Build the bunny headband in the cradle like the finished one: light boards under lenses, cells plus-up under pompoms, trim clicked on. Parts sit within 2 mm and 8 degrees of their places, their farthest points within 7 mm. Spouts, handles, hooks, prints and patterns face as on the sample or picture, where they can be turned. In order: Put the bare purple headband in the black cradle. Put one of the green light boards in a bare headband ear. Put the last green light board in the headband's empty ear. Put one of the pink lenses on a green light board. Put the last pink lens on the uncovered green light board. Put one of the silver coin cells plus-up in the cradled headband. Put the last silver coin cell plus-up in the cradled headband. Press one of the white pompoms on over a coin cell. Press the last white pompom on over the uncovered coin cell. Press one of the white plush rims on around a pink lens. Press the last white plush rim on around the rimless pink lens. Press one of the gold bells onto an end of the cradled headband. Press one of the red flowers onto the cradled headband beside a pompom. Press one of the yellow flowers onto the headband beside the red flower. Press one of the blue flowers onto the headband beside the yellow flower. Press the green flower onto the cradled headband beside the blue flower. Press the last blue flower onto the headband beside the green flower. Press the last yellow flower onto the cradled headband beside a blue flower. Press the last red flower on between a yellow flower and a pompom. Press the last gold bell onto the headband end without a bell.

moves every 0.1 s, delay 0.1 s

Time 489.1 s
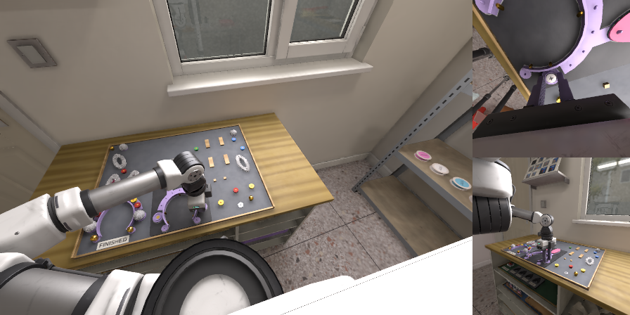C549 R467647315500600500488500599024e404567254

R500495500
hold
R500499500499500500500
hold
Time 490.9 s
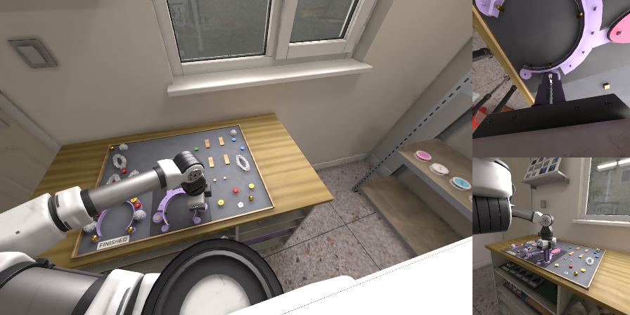C549 R467648316499600500488500599006e404568255

R500503500
R500501500
hold
hold
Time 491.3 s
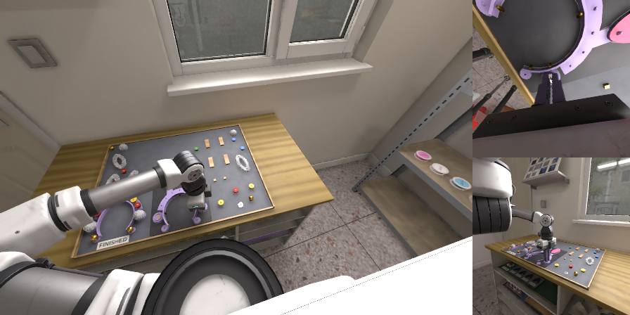C549 R467647315500600500488500599006e404567254

R500491500500500500522
R502482500
R514474501500498500500
R528474502500495500500
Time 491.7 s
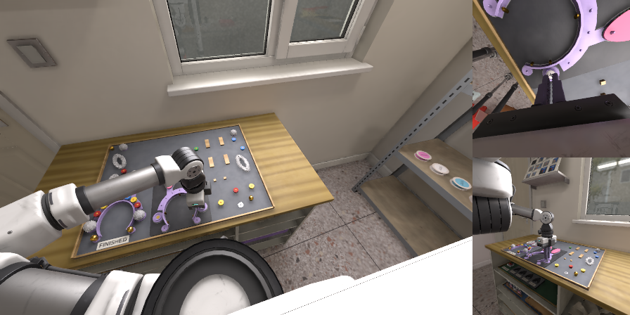C549 R468642315500600500487500599009e404565254

R543483503500494500500
R551494504500493500500
R555503504500492499500
R553508503500492499500
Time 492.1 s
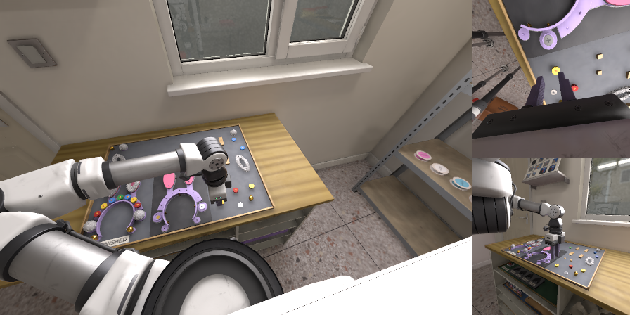C549 R486637317499600500478500598028e408561269

R543511502500493500500
R531511502500495500500
R516507501
hold
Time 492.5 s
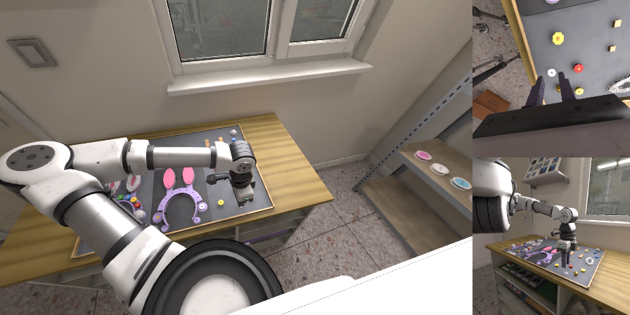C549 R502641317499600500470500595028e417562291

R500500500
hold
R500501500
R500506501500498500500
R500512501500497500500
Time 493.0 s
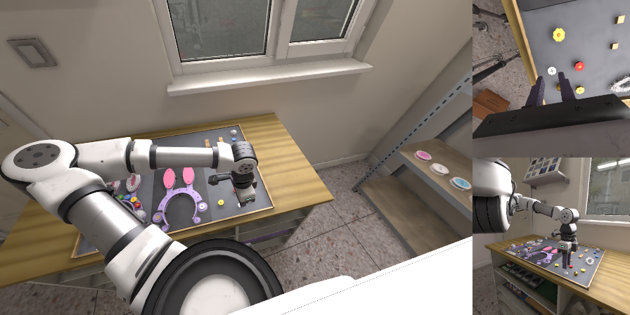C549 R503641317500600500470500595028e418563293

R500515501500496500500
R500516501500497500500
R500515500500498500500
R500514500
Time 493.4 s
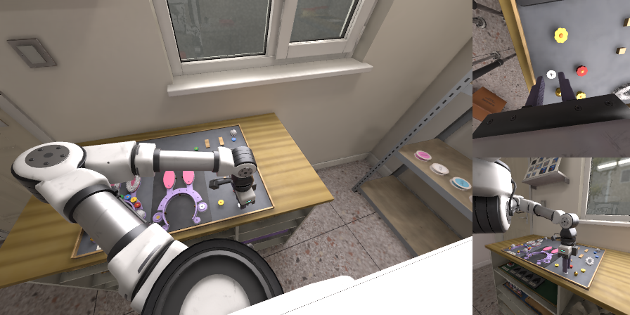C549 R502647318499600500465500594028e418565294

R500509500
hold
hold
hold
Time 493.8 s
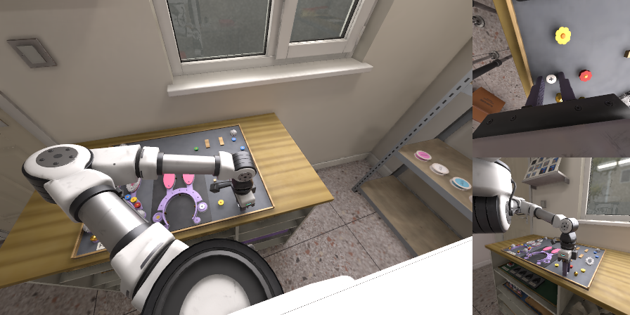C549 R502651318499600500465500594028e419568295

R500500500500500500481
hold
hold
hold
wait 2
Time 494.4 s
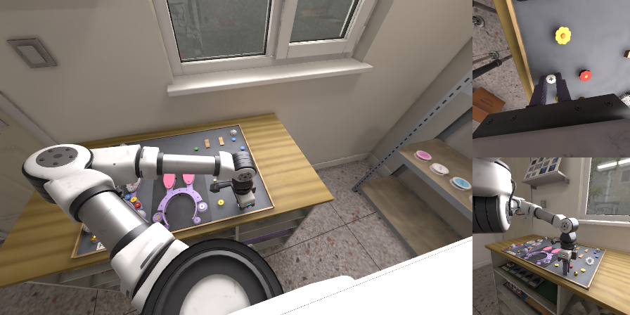C549 R502651318499600500465500593018e419568295

R500495500
R500487500
R496476499
R489465499
R477467498e483486465
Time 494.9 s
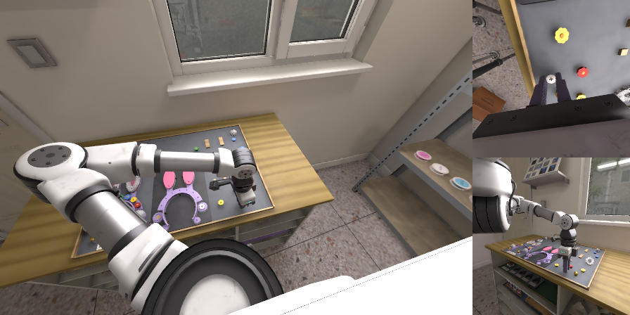C549 R502645318499600500465500594018e418564293

R462481497500501500500e477495451
R451495496e475501441
R447500494500501500500e480500437
R447501491
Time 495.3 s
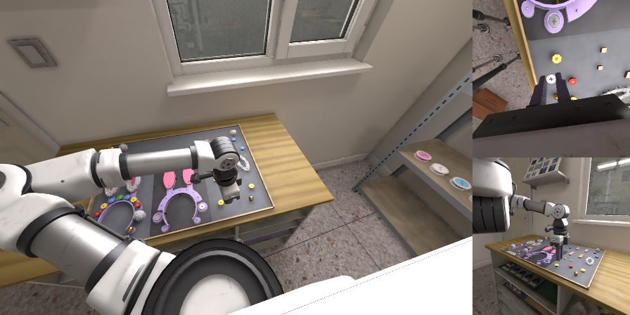C549 R488637317500600500465500594018e410561275

R448500488500501501500
R448500487500501501500
R448500489
R448501490500501500500
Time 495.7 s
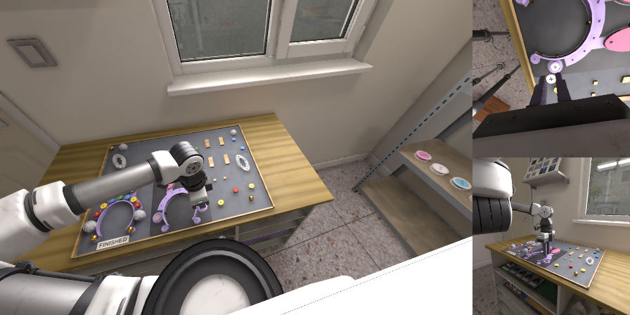C549 R466636312500600500467500594018e405561248

R448501491
R448503491500501501500
R449506492500501501500
R455509493
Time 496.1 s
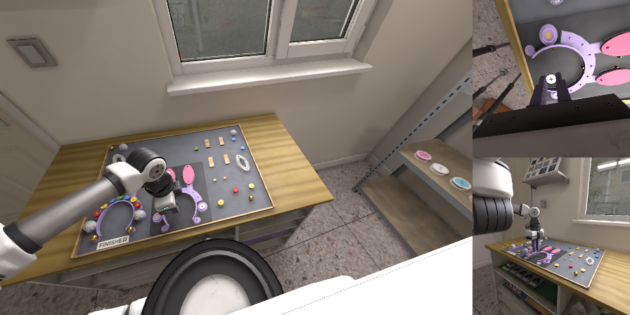C549 R445637309500600500468500595018e406562228

R466510494500501500500
R479508496
R491504498
R498501500
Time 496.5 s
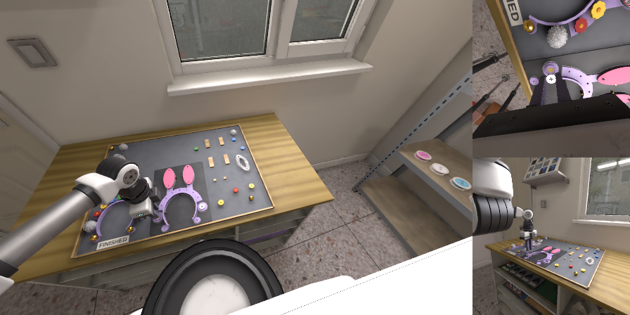C549 R430641306500600500469500595018e408565220

hold
hold
hold
R501510500
R502519500
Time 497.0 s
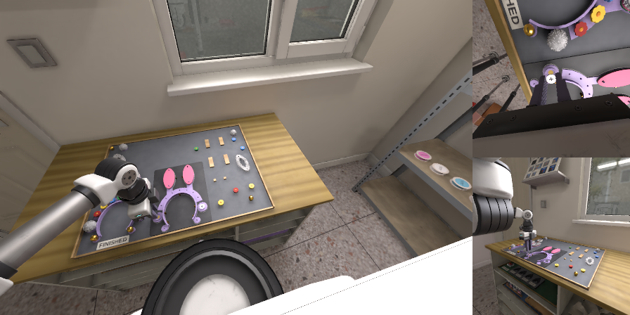C549 R429641306500600500469500595018e408565220

R501518500
R500511499
hold
hold
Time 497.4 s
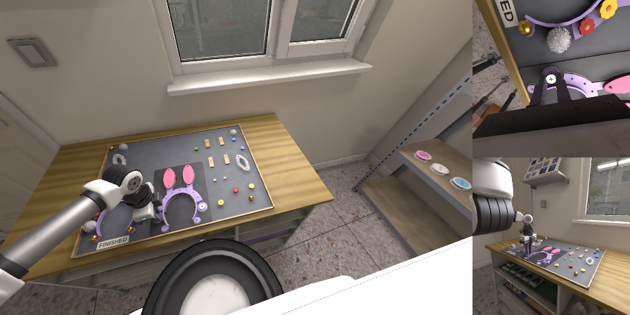C549 R430647306500600500469500595018e407568221

hold
R500500500
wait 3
R500500500500500500510
R500500500500500500506
hold
hold
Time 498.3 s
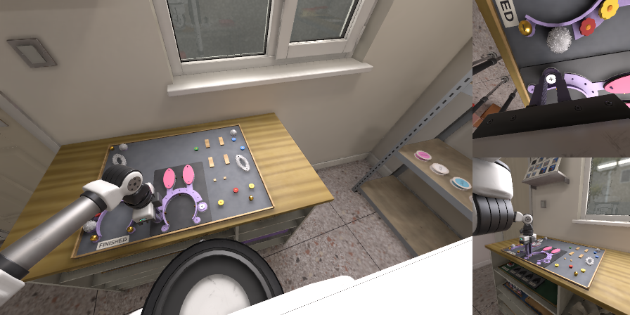C549 R430647306500600500469500595020e407568221

hold
R500498500
R500495500
hold
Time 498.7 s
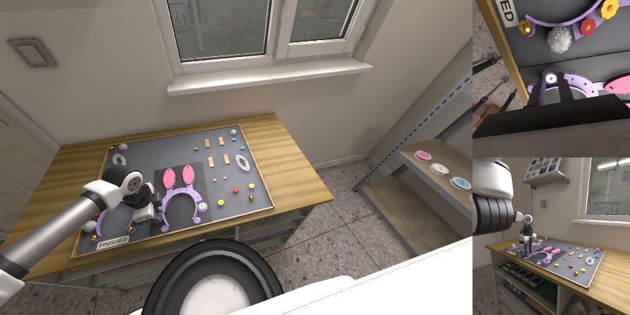C549 R430647306500600500469500595024e407567220

R500498500
hold
hold
R500500500499500500484
hold
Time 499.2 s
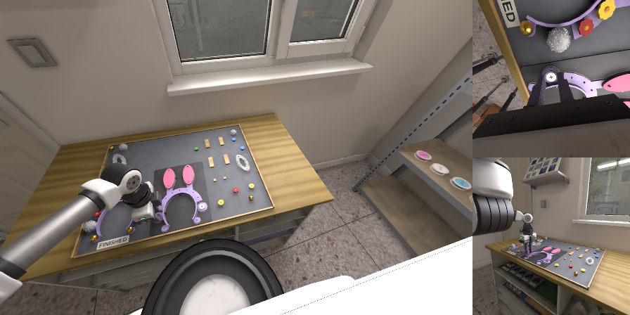C549 R430646306500600500469500595024e407567221

R500500500500500500500
hold
hold
hold
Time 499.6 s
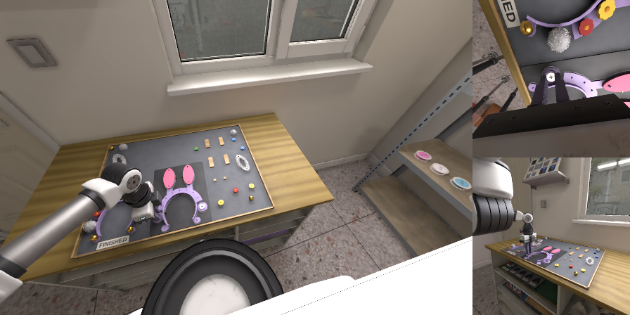C549 R430646306500600500469500595008e407567221

R500501500
R500503500
R500505500
R500507500
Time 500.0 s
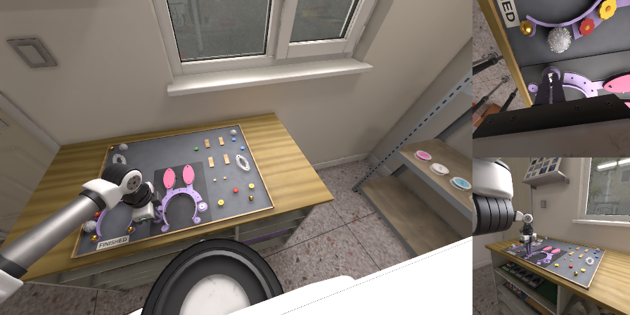C549 R430646306500600500469500595006e407567221

R500508500
R500507500
hold
R500505500
R500502500
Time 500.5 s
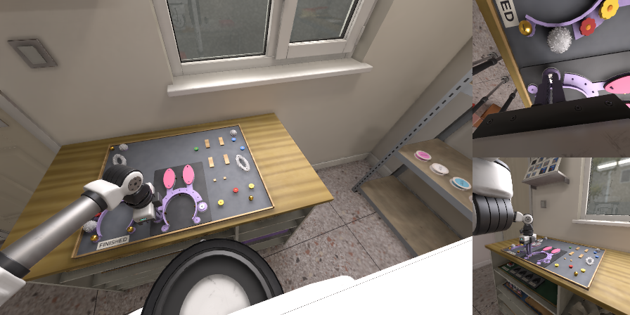C549 R429647306500600500469500595006e407568221

R500501500
hold
hold
R500491500500500500536
R501482502
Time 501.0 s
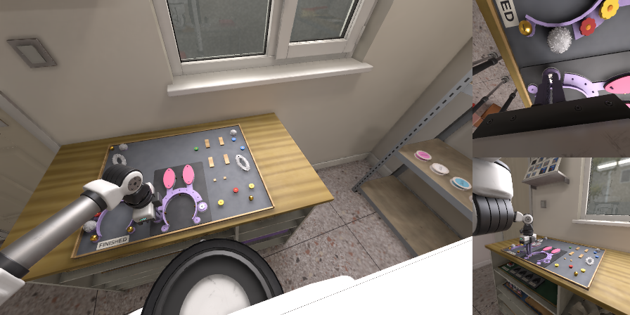C549 R430647306500600500469500595006e407567221

R507474513
R514474526500501500500
R522483539
R526494546500502500500
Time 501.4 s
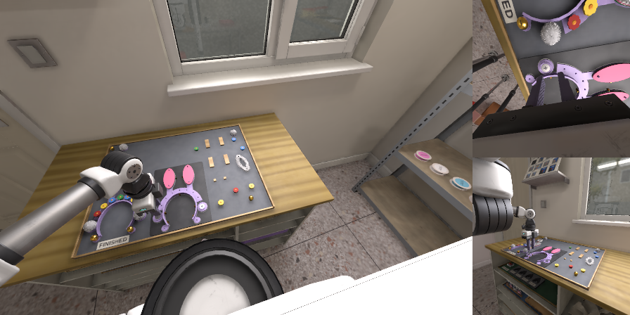C549 R433638311500600500470500595034e407563226

R528500549500502500500
R528501549500502500500
R529501549
R529501549501502500500
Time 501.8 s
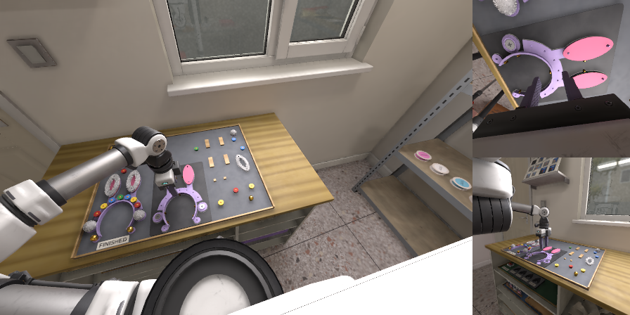C549 R444636331500600500472500596042e405563251

R528501549
R528500549500502500500
R528500549
R528501549500502500500
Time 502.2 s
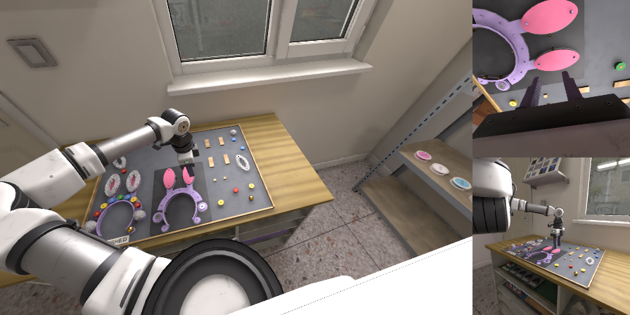C549 R456636351500600500474500597042e409564275

R528501549501502500500
R528501549501502500500
R528501549
R528501549501502500500
